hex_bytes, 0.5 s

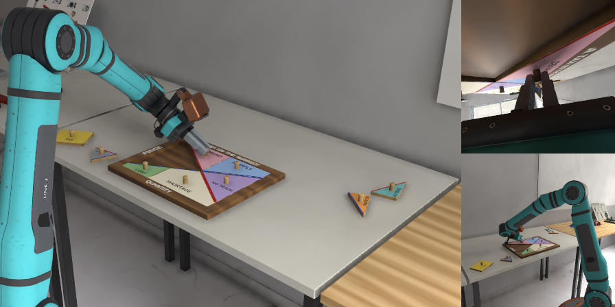R -63 741 1597, 74 59 -33, 41 0 91, 12. Base. Camera 776, 1 43 90, 100 -1 0

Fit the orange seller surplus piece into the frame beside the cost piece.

8037FA7FF8078017FCB91800800800
